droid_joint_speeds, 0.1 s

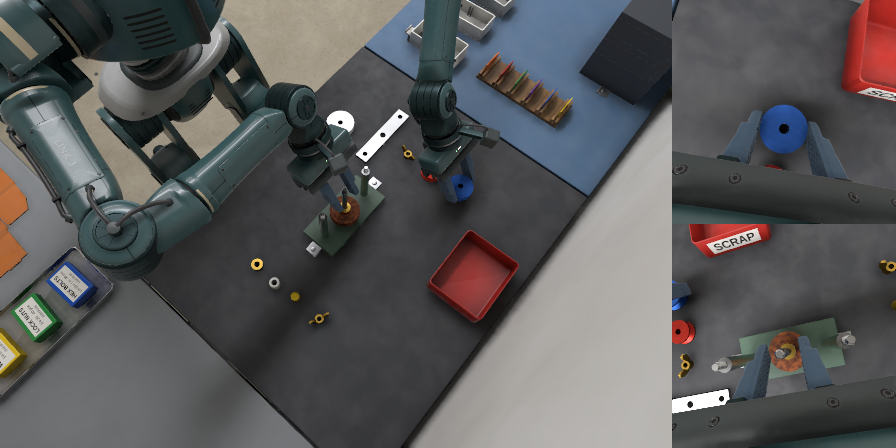R joints 83 18 -98 110 -129 86 97, 454 -10 93, 49 -1 -87, -1 -100 0, 33. L joints 95 31 -124 89 -120 45 77, 594 173 30, 51 -1 -86, 0 -100 0, 49. Torso joints 429. Base. Camera 677 -271 864, -24 26 -94, 76 65 -2

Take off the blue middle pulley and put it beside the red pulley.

[-0.04, -0.06, -0.29, -0.11, -0.14, -0.23, 0.15, 0.70, -0.06, -0.02, -0.01, -0.04, -0.06, -0.03, 0.04, 0.65, 0.003, 0.000, 0.000, 0.00]
